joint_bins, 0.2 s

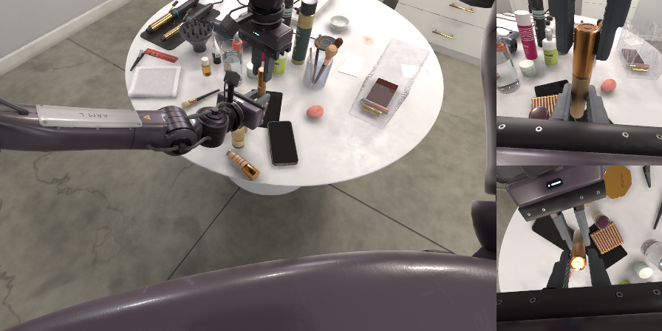R joints 117 13 -127 67 -72 35 -163, 602 -136 998, 0 0 -100, 83 55 0, 24. L joints 87 17 -122 91 12 -28 -84, 600 -136 924, 66 -67 -34, -71 -71 0, 19. Torso joints 706. Camera 124 -13 1400, 50 -9 -86, -18 -98 0

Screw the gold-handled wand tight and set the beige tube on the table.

128 127 127 127 128 129 127 49 128 128 128 128 128 128 128 31 128
